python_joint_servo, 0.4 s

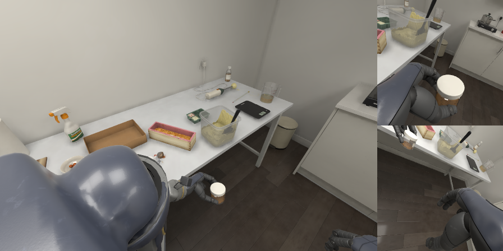R joints 49 61 -73 113 71 -78 -8, 425 -88 196, 2 -1 -100, 47 88 0, 69, tips 15 5 125, 24 89 126, 6 89 125, -10 41 66, -21 40 59. L joints 59 -26 -2 125 56 -75 -5, 355 258 115, 47 -64 -61, -80 -60 0, 42, tips 25 -14 125, 26 -73 127, 6 -69 127, -10 -43 56, -22 -41 51. Torso joints 652. Camera 85 67 677, 49 62 -61, 79 -62 0
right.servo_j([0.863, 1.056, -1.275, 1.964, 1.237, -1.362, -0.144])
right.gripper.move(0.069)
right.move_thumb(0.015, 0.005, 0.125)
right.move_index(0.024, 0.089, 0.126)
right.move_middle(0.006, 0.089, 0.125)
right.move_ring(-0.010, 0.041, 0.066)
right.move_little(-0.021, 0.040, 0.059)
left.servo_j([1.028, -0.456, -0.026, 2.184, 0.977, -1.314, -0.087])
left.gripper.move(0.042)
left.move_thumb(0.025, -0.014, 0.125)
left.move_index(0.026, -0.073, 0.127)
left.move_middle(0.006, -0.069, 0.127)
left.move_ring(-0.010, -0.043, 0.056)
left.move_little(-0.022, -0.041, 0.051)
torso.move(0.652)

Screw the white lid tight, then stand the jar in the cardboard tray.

right.servo_j([0.896, 1.063, -1.268, 1.953, 1.266, -1.370, -0.183])
right.move_index(0.024, 0.088, 0.125)
right.move_middle(0.006, 0.089, 0.126)
left.servo_j([1.165, -0.603, -0.038, 2.271, 0.876, -1.054, 0.035])
left.gripper.move(0.028)
left.move_thumb(0.019, -0.056, 0.112)
left.move_index(0.021, -0.048, 0.120)
left.move_middle(0.005, -0.047, 0.118)
left.move_little(-0.022, -0.042, 0.050)
